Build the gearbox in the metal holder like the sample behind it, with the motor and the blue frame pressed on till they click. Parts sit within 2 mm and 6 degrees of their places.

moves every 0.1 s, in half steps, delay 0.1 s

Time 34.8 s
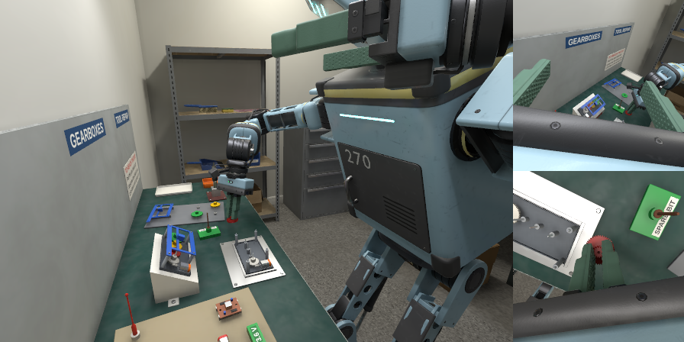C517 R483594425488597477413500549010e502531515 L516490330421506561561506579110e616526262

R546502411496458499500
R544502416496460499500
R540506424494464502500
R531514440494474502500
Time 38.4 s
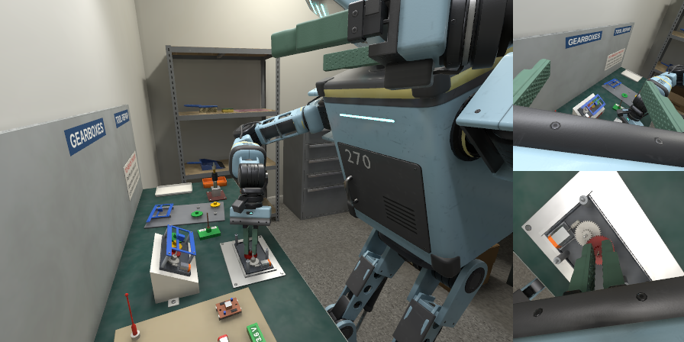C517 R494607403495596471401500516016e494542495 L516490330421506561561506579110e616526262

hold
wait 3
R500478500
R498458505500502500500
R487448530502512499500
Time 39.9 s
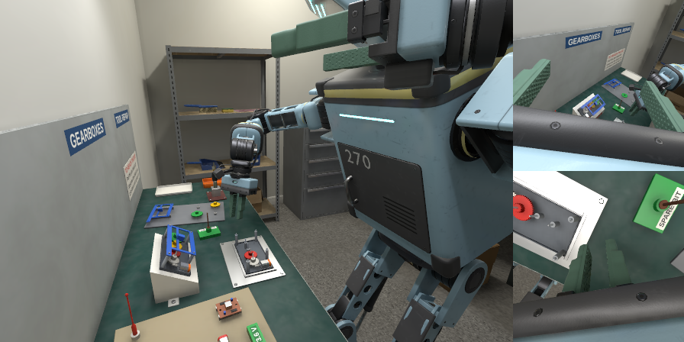C517 R479595442483597482426500567019e511528525 L516490330421506561561506579110e616526262

R460502602501542502500
R459498600501542502500
R460500602501542502500
R459502600499542504500
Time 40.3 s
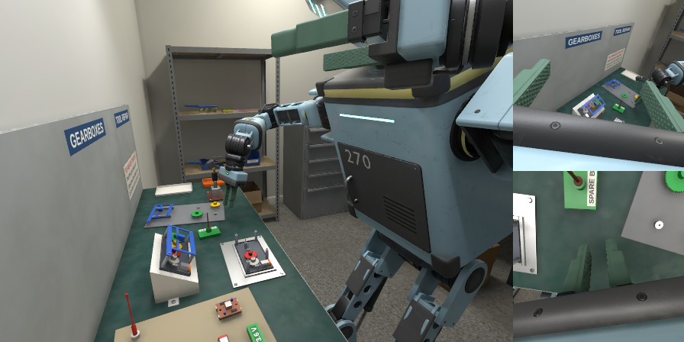C517 R472595462478597487447499585019e523524535 L516490330421506561561506579110e616526262

R459502598499542504503
R461504593499538504500
R464504588498536505500
R470510570498530505500
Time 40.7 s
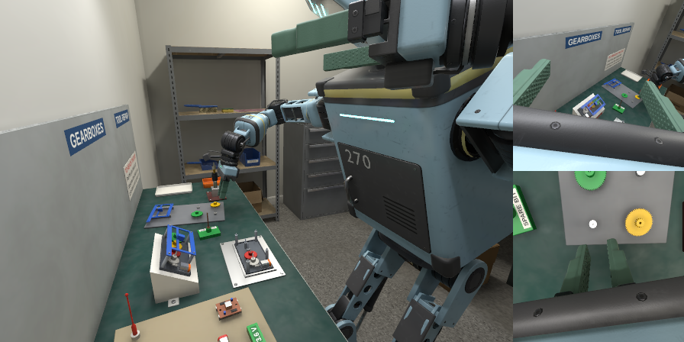C517 R463596483472596494475499597022e531520539 L516490330421506561561506579110e616526262

R476514551499522504500
R485514524
R494512506
R497508499500500500500
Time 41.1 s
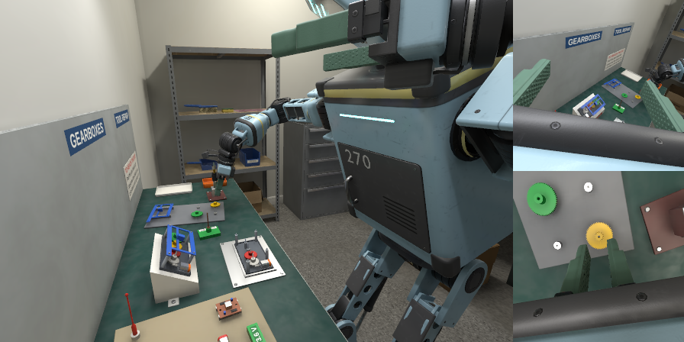C517 R459599492469595497488500599022e532520540 L516490330421506561561506579110e616526262

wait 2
R500500500
R500502500
R494516500
R489532498
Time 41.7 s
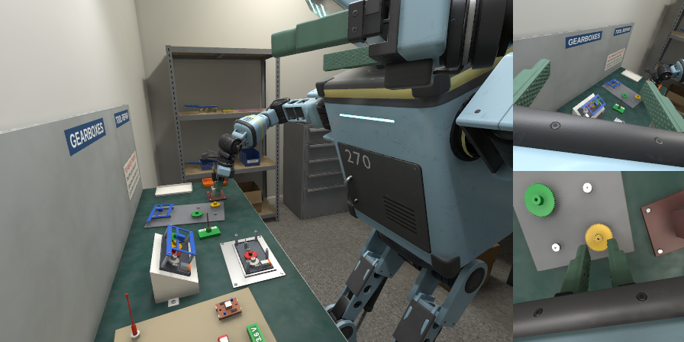C517 R458600492469595497488500599022e531521539 L516490330421506561561506579110e616526262

R489538498
R491534499
R494522500
R496514499
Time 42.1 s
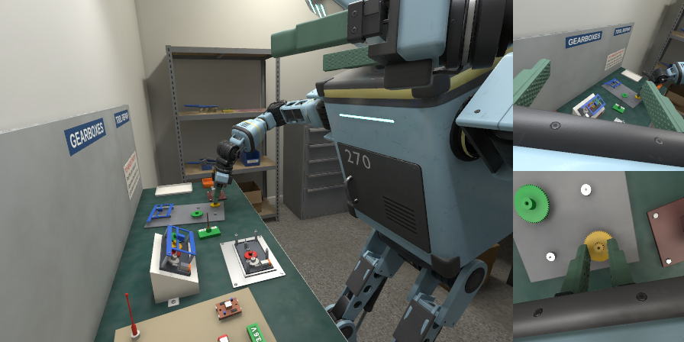C517 R456607492469595497488500599022e528524537 L516490330421506561561506579110e616526262

hold
hold
hold
R500500500500500500486
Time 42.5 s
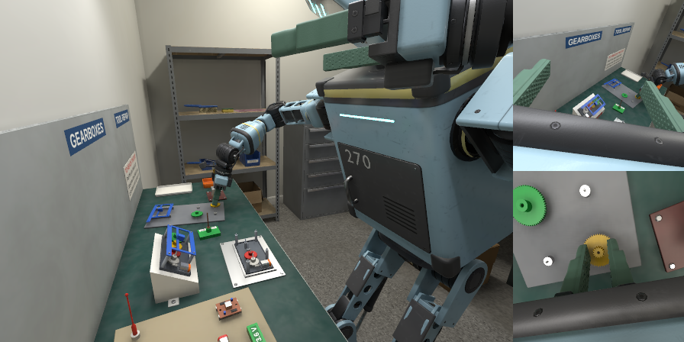C517 R456608491469595497488500599022e528524537 L516490330421506561561506579110e616526262

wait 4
R500500500500500500497
hold
hold
R500480500
R502460493500498500500
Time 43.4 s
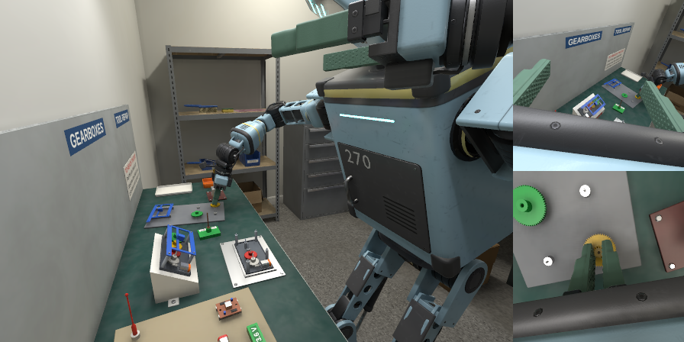C517 R456606491469595497488500599011e528524537 L516490330421506561561506579110e616526262

R513448470500488500500
R525448444501478497500
R534460424502472495500
R539476409502466495500
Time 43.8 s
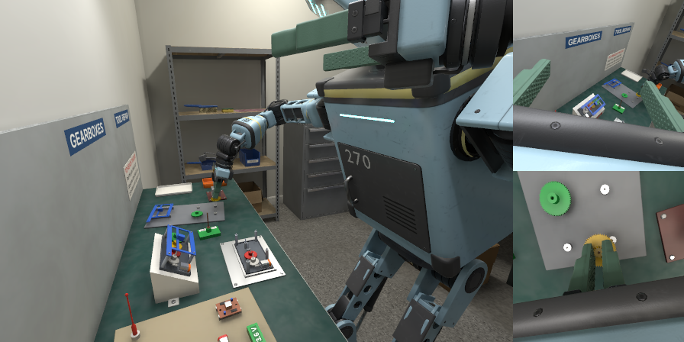C517 R459597483471595494477499597011e528522537 L516490330421506561561506579110e616526262

R542490404501464496500e465504481
R544496403501464497500e462508478
R542496404499462498500e457514469
R544502405499462496500
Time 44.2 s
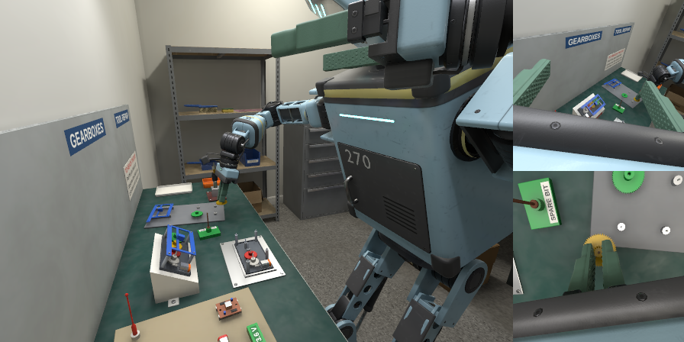C517 R468594462476596488452499588011e520525532 L516490330421506561561506579110e616526262

R544500405499464498500
R544500403499464498500
R542500404497464499500
R543500406496464499500
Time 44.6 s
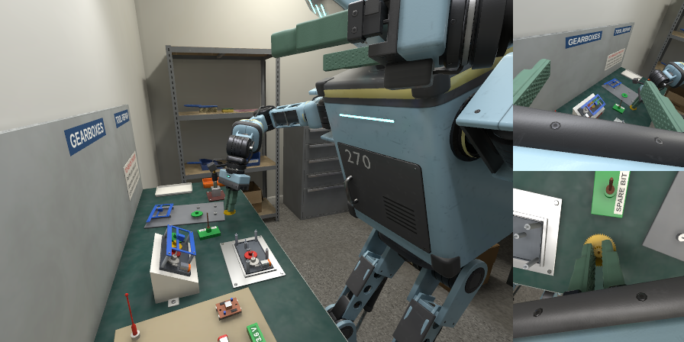C517 R479595439482596481427500568011e509530523 L516490330421506561561506579110e616526262

R543500408496464501500
R542502410496466501500e454518438
R539504414496468501500e456512437
R533506422496470501500e463516439
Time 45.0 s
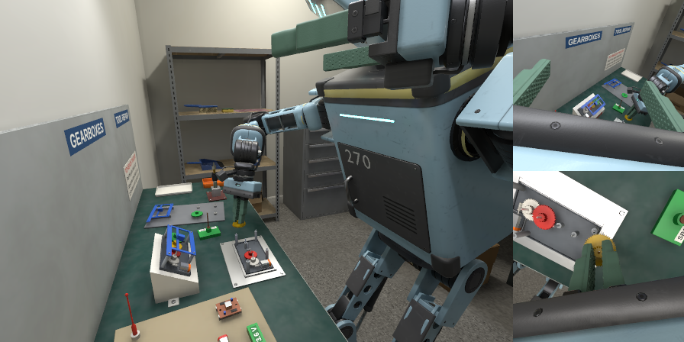C517 R488595419487596475412501547011e499534509 L516490330421506561561506579110e616526262

R528512441496476501500
R520518461498484501500
R510518480498492501500
R502514495
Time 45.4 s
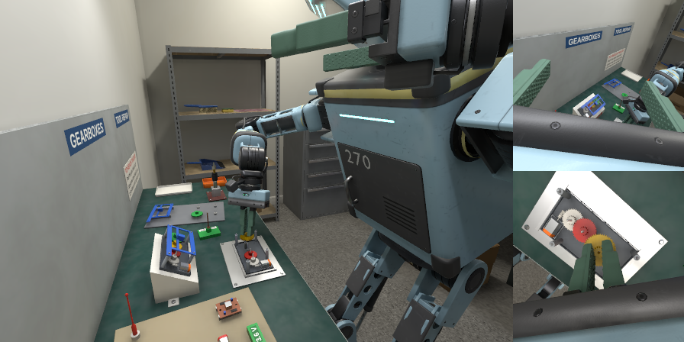C517 R492598409490595472406500535011e495538501 L516490330421506561561506579110e616526262

hold
R500502500
hold
R500500500
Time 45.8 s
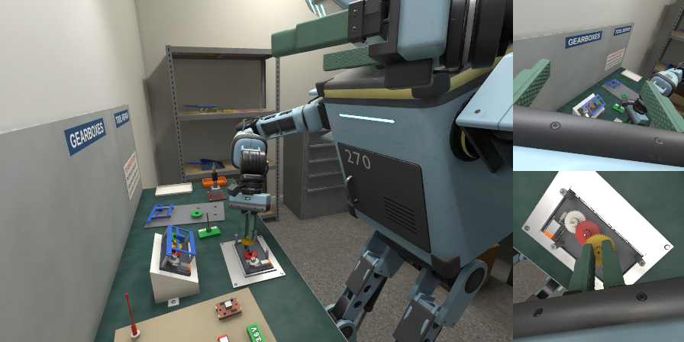C517 R492599409490595471406500535011e495538501 L516490330421506561561506579110e616526262

hold
R500502500501500502500
R500506500
R500510500501500502500
R500512500
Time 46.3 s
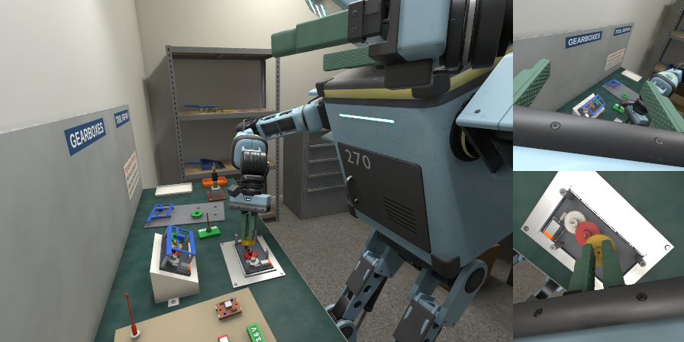C517 R492600409489595472406499535011e495539501 L516490330421506561561506579110e616526262

R500512500
R500512500
R500512500
R500512500
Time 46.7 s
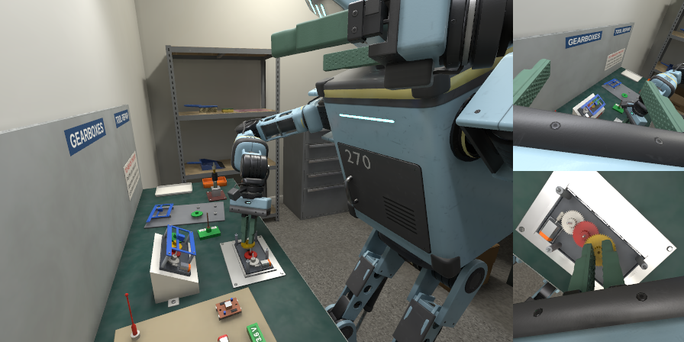C517 R492603409488595472406499535011e496540501 L516490330421506561561506579110e616526262

R502512499
R502512499
R500510500
R500506500
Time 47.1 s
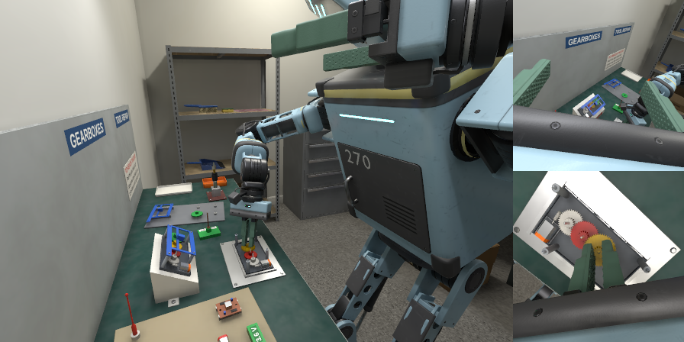C517 R492606409488595472406499535011e496542501 L516490330421506561561506579110e616526262

hold
hold
R500500500500500500506
hold
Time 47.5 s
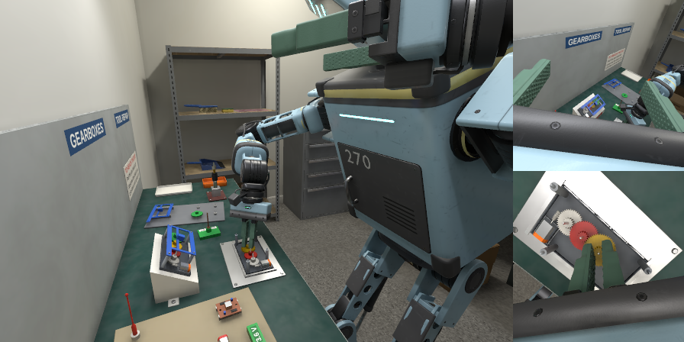C517 R492606409488595472406499535017e496542501 L516490330421506561561506579110e616526262

hold
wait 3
R500480500
R497456503500502500500
R484438521502512499500
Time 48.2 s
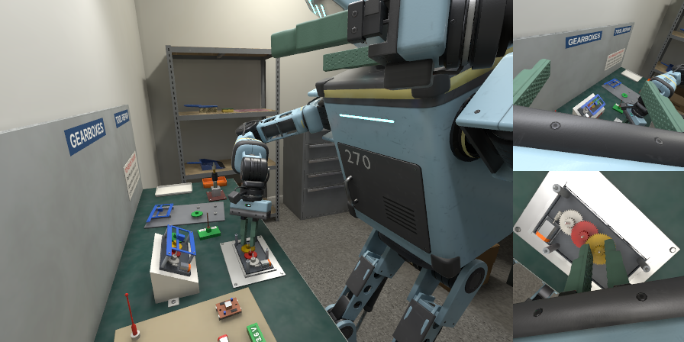C517 R492601409488595472407499536017e496540501 L516490330421506561561506579110e616526262

R470434541504522499500e506454534
R453448564503532497500
R440468581503540497503
R436486589504544499500
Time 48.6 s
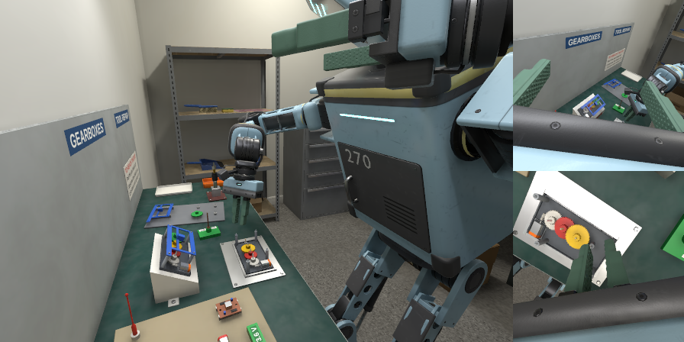C517 R481590425483596478419500559020e500532512 L516490330421506561561506579110e616526262

R435494590504546499500
R435500590502548499500
R435500590501546502500e533478539
R436502589501546502500e532480535
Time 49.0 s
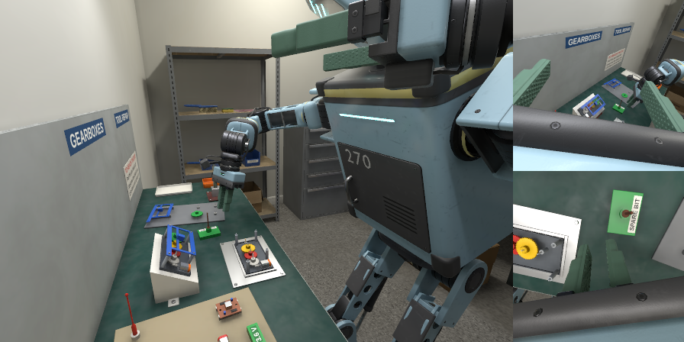C517 R467589445477596486445499584020e508528522 L516490330421506561561506579110e616526262

R436500589501546504500
R438504586499544504500
R437508580498540505503
R440518575499538504500
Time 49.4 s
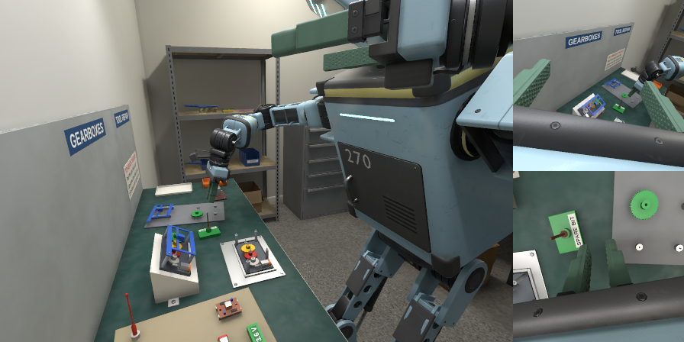C517 R455590461471595492472499596023e514526528 L516490330421506561561506579110e616526262

R445524565499534504500
R455532546499524504500
R469538526499512503500
R483530511499506503500
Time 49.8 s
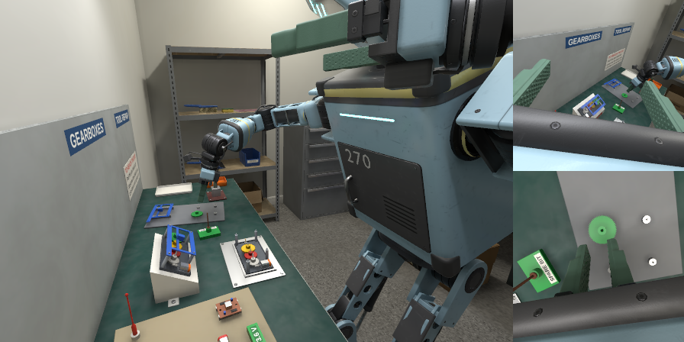C517 R445597472468595497490500599023e514528528 L516490330421506561561506579110e616526262

R492516501
R497506499
hold
hold
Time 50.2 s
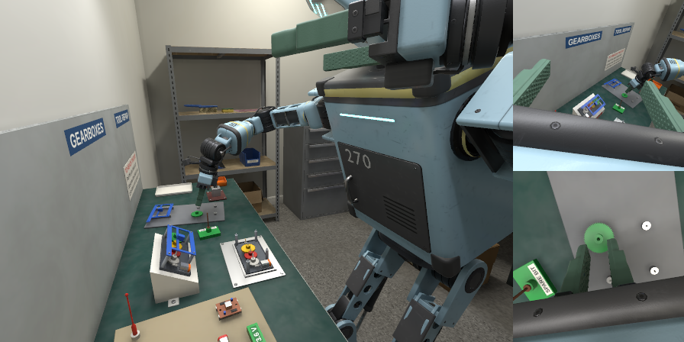C517 R444599472467594497491500600023e514528527 L516490330421506561561506579110e616526262

R500500500
R498502501
R493516498
R490532497
R489536498
R489530500
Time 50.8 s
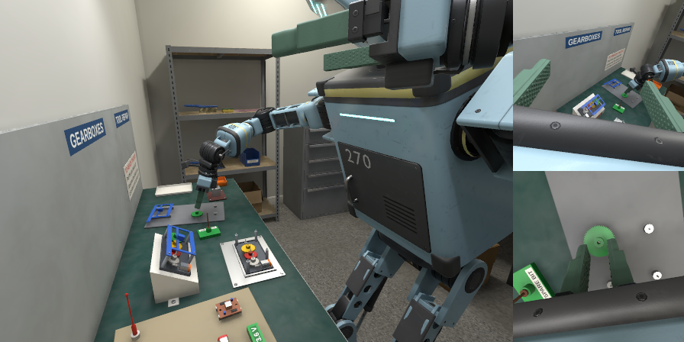C517 R442604472467594497491500600023e512531526 L516490330421506561561506579110e616526262

R494522500
R496514499e494498496
R498506501
hold
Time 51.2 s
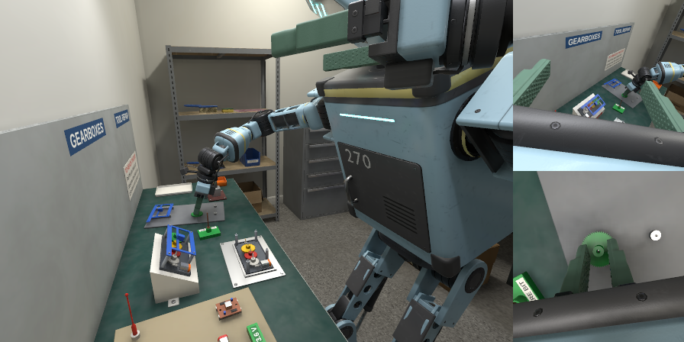C517 R441608472467594497491500600023e511531524 L516490330421506561561506579110e616526262

R500500500
R500500500500500500486
hold
hold
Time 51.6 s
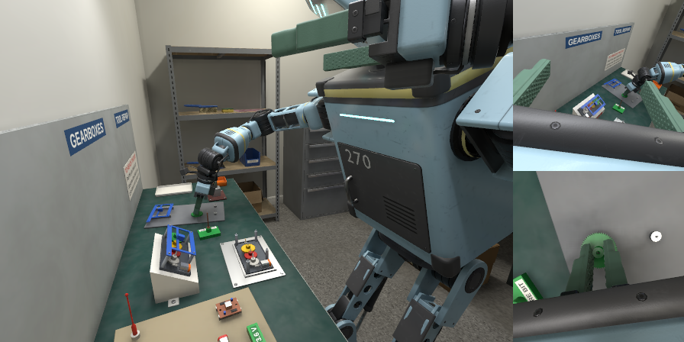C517 R441608471467594497491500600011e511531524 L516490330421506561561506579110e616526262

hold
hold
R500500500500500500497
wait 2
R500480500
R501458497
R507436491500498500500
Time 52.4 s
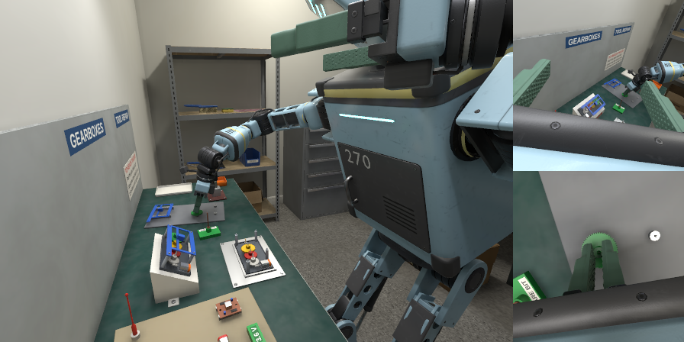C517 R441604471467594497491500600011e512530525 L516490330421506561561506579110e616526262

R518422479499494498500
R533426461501490497500
R548438444501486497500
R558458432499482498500
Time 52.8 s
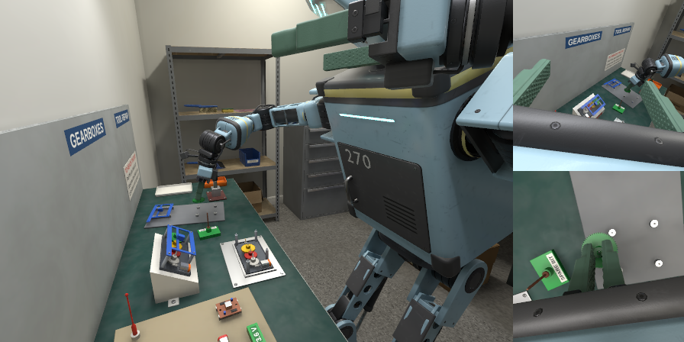C517 R450587462468595494482500598011e512526526 L516490330421506561561506579110e616526262

R565474427499480498500
R566488425499480498500e481500483
R568496422500480500500e477502477
R568500424500480500500e473508472
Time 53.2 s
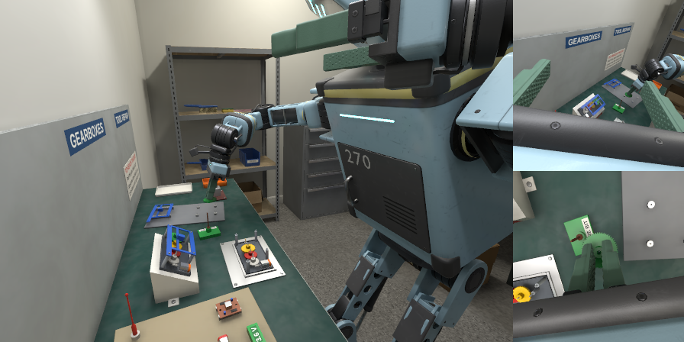C517 R462585447470595491469500595011e509526523 L516490330421506561561506579110e616526262

R568500424499480498500e471512466
R568504424499480498500e467516461
R563504426498482501500
R564514430499482498500
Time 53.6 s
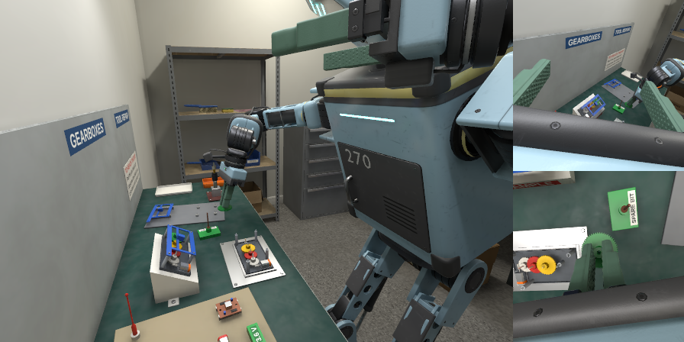C517 R479586429472595485454500589011e502529515 L516490330421506561561506579110e616526262

R559518434499482498500
R552532443498486501500
R543544455498488501500
R528548473e492526473
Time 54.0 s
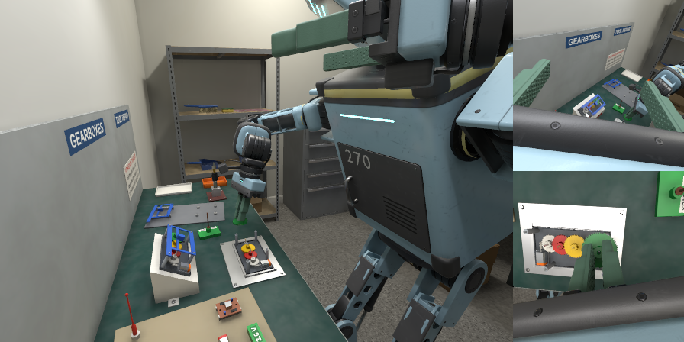C517 R488592418473595482446500584011e496537504 L516490330421506561561506579110e616526262

R512546487500496500500e497518486
R503532497
R500518500
hold
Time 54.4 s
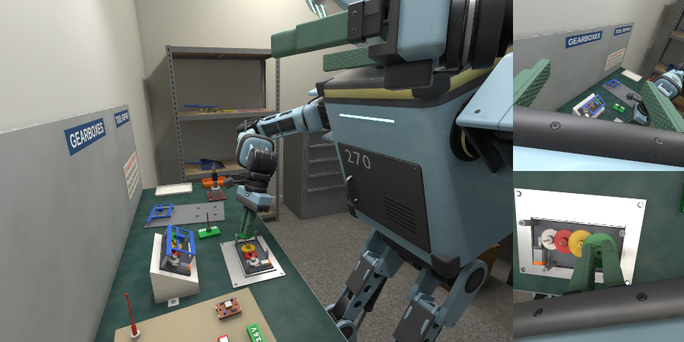C517 R490599416473595482444500583011e496540502 L516490330421506561561506579110e616526262

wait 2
R500502500
R500504500501500502500
R500508500
R500510500
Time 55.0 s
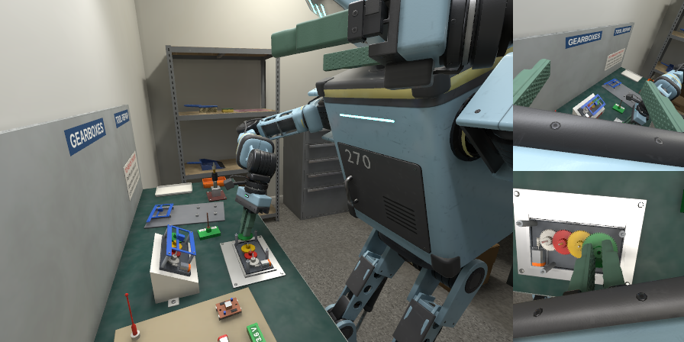C517 R489600416473595482444499583011e496540502 L516490330421506561561506579110e616526262

R500512500
R500512500
R500512500
R500510500
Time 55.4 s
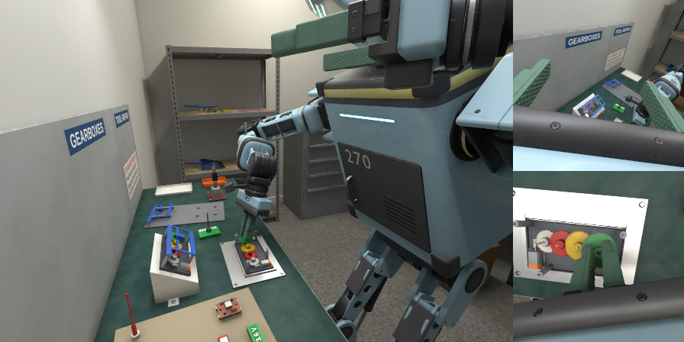C517 R489603416473595482444499583011e497542502 L516490330421506561561506579110e616526262

R500510500
R500510500
hold
hold
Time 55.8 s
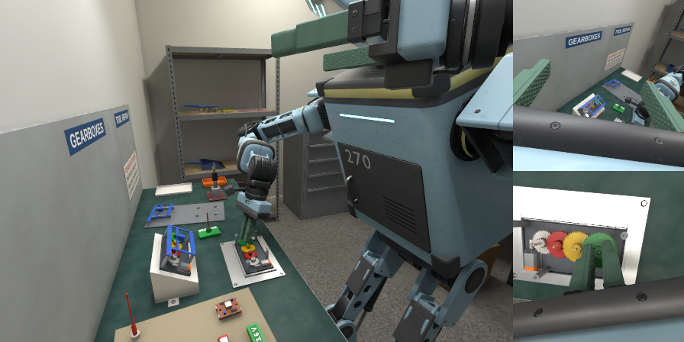C517 R489605416473595482444499583011e497542502 L516490330421506561561506579110e616526262

R500500500500500500506
hold
hold
hold
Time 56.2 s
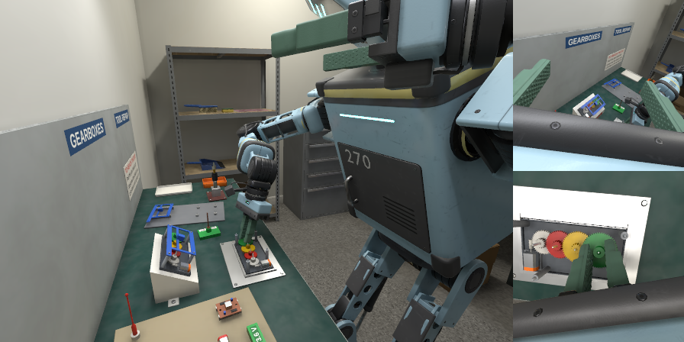C517 R489605416473595482444499583017e497542502 L516490330421506561561506579110e616526262

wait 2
R500480500
R499456503
R485436512500502500500
R470428524500506500500
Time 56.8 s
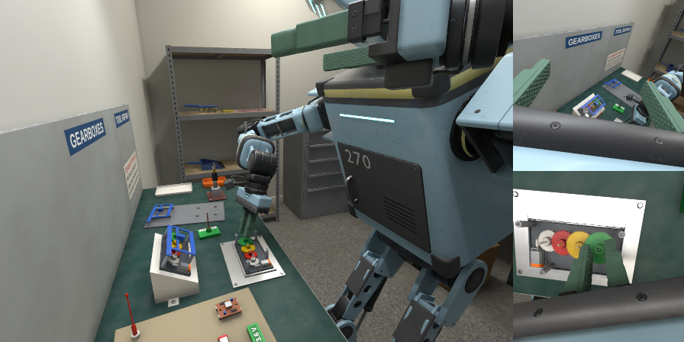C517 R487594418472594482445499584017e497539504 L516490330421506561561506579110e616526262

R448438540500508500500e512454538
R432456554500510500500e521458548
R421474563501512502500e527466550
R419488565501514502503
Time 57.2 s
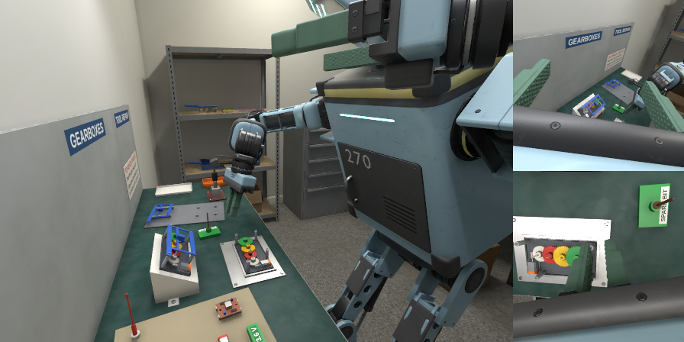C517 R473586430470594485452499588017e501530513 L516490330421506561561506579110e616526262

R418494566500514500500
R418498566500514500500
R418500568501514502500
R418502568501512502500
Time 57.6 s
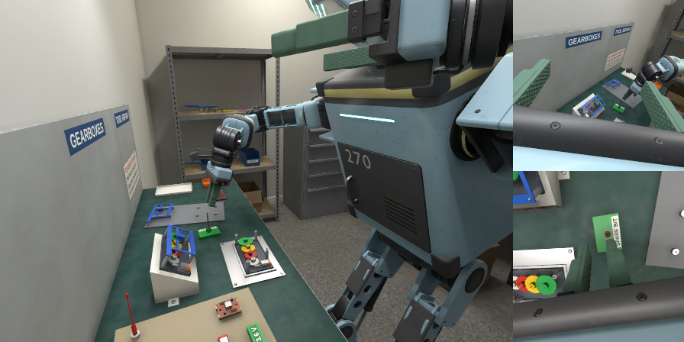C517 R455585445469594488462499592020e506527520 L516490330421506561561506579110e616526262

R418500568501512502500
R418500568501514502503
R419500565499514503500e501492502
R419502565499514503500e497492499
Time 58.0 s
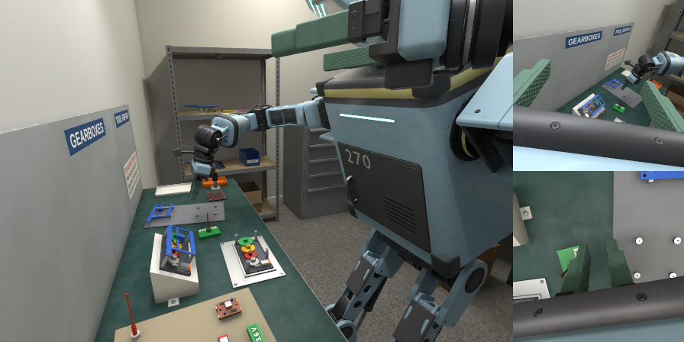C517 R440585457468594490470500595023e507526522 L516490330421506561561506579110e616526262

R419502565501512504500
R422506562501512502500
R423512558499512503500
R428520554501512502500
